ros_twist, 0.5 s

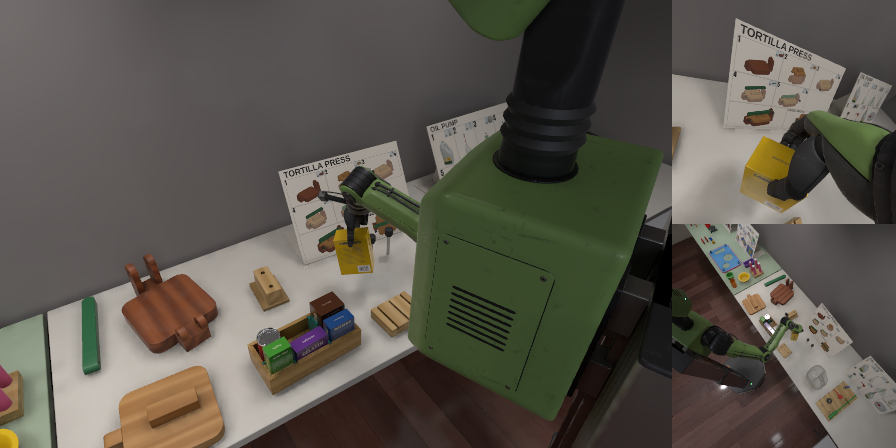R 521 -387 946, 0 13 -99, 48 -87 -11, 49, tips 16 14 125, 23 78 125, 6 78 125, -10 42 56. Base. Camera -21 373 1668, 50 -64 -59, -80 -60 -3

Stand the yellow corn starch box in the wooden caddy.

twist: {linear: {x: 0.019, y: 0.242, z: 0.082}, angular: {x: 0.19, y: -0.11, z: 0.55}}
gripper: {position: 0.034}
thumb: {thumb_x: 0.000, thumb_y: 0.000, thumb_z: 0.000}
index: {index_x: 0.000, index_y: 0.000, index_z: 0.000}
middle: {middle_x: 0.000, middle_y: 0.000, middle_z: 0.000}
ring: {ring_x: 0.000, ring_y: 0.000, ring_z: 0.000}
cmd_vel: {linear: {x: 0.000, y: 0.000}, angular: {z: 0.000}}
